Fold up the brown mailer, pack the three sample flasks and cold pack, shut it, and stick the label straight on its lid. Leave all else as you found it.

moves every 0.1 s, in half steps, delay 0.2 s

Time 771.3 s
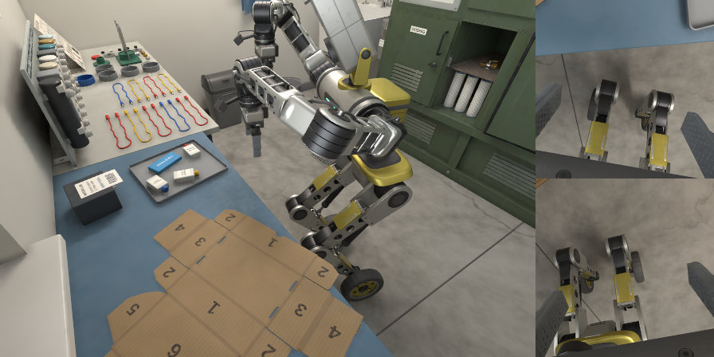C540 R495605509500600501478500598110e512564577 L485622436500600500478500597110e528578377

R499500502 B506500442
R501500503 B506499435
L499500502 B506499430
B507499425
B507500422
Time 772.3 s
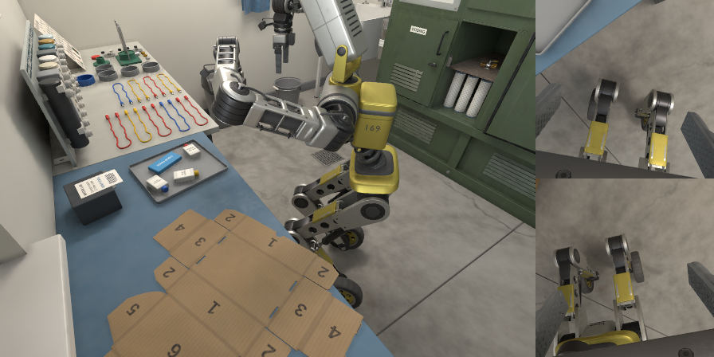C540 R513605546500600500529500596110e558564596 L468622486500600500528500596110e478578413

B506500435
B505500441
B504499449
B504499458
L501500498 B503500468
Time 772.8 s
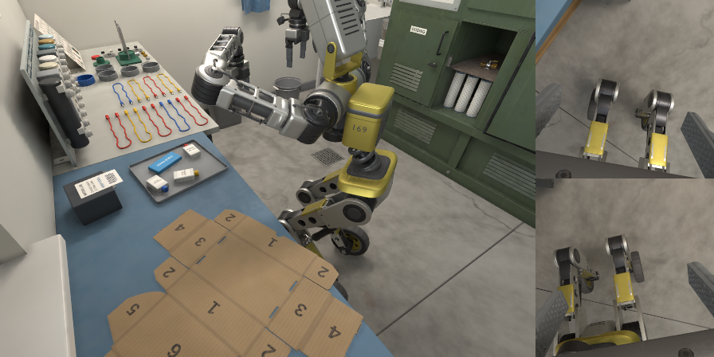C540 R527605559500600500551500586110e585564596 L469622513500600500551500586110e460578440

R498500499 L499500497 B502500478
B501500488
R498500499 B498500497
B491500503
B481500506
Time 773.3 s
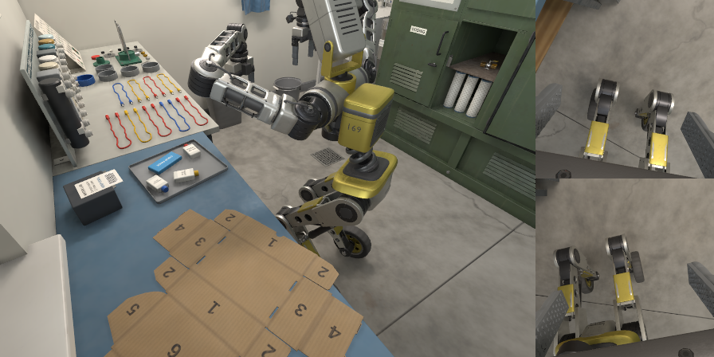C540 R533605563500600500559500581110e596564594 L471622522500600500559500581110e454578453

B471500508
B462500510
B454500513
B446499515
B440499516
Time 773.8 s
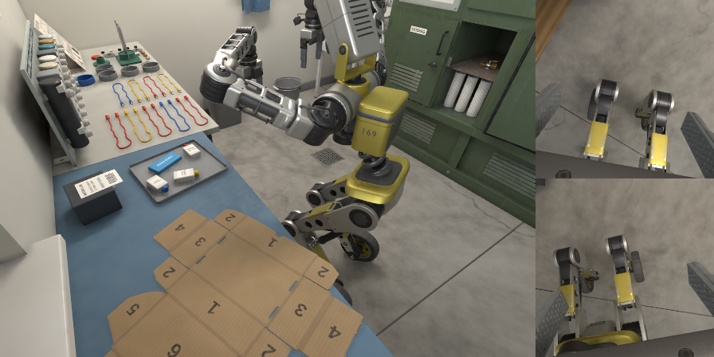C540 R542605554501600500557500582110e603564588 L482622511500600500556500583110e465578443

B436499517
B434499518
B433499519
L500500500 B433499518
B434499518
